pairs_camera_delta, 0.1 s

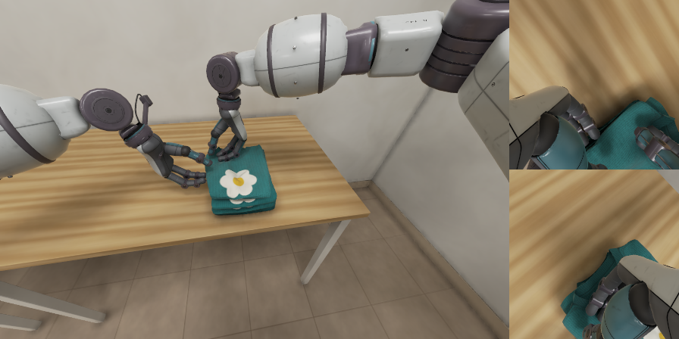R -127 -57 583, -61 72 33, 70 31 64, 14, tips 21 41 153, 30 75 155, 6 75 154. L -156 1 518, 90 26 34, 42 -70 -58, 40, tips 22 -28 153, 30 -88 155, 6 -88 154. Base. Head -10 42. Camera 1248, 0 -74 -67

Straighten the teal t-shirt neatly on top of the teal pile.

R: position x=+0 y=+0 z=+0 rotation rx=+0.0 ry=+0.0 rz=+0.0 grip=+1 thumb thumb_x=+0 thumb_y=+0 thumb_z=+0 index index_x=+0 index_y=+1 index_z=-1 middle middle_x=+0 middle_y=+1 middle_z=+0 | L: position x=+11 y=-4 z=-3 grip=+1 thumb thumb_x=+0 thumb_y=+0 thumb_z=+0 index index_x=+0 index_y=+0 index_z=+0 middle middle_x=+0 middle_y=-1 middle_z=+0 | base forward=+0 left=+0 turn_left=+0.0
